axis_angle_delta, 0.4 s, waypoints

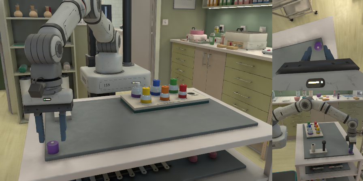R 714 -325 55, 5 0 -100, -20 -98 -1, 42. Base. Camera 1320 -330 351, -89 35 -29, 36 93 1

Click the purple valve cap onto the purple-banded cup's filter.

position: 0.3 -0.2 -2.2; rotation: -0.77 -0.64 0.00 0.5
base: 0.0 0.0 0.0
